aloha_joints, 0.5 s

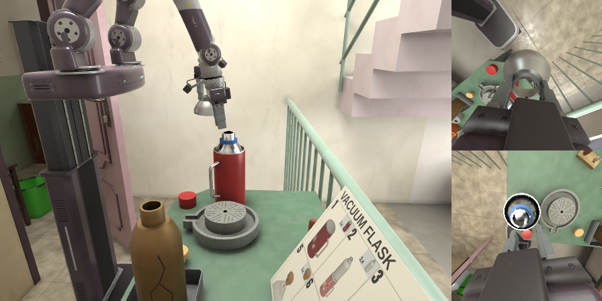R joints -14 32 33 92 0 15 0, 458 -90 312, 12 3 -99, 24 -97 0, 39. L joints -6 16 36 104 0 25 136, 391 158 366, -1 0 -100, 76 65 -1, 57. Torso joints 938. Base. Camera 520 -1014 539, -5 94 -33, 100 4 -2
[-0.098, 0.281, 0.630, 1.811, -0.005, 0.429, 2.380, 0.61, -0.242, 0.561, 0.581, 1.605, 0.005, 0.266, -0.005, 0.41, 0.938, 0.000, 0.000, 0.000]

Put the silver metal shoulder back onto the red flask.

[-0.098, 0.278, 0.624, 1.809, -0.007, 0.440, 2.381, 0.50, -0.163, 0.403, 0.886, 1.932, 0.009, -0.567, -0.009, 0.38, 0.935, 0.000, 0.000, 0.000]
